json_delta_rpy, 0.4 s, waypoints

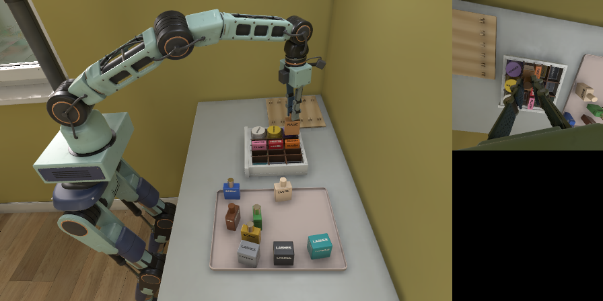R 684 152 992, 0 -1 -100, 41 -91 1, 19. Base. Camera 548 -723 1589, -10 75 -65, 99 4 -10

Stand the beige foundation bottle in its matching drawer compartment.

{"arm": {"position": {"x": 0.1, "y": -1.0, "z": -11.2}, "rotation": {"roll": 0.3, "pitch": 0.5, "yaw": 0.4}, "grip": 0.11}, "base": {"forward": 0.7, "left": 0.0, "turn_left": 0.0}}
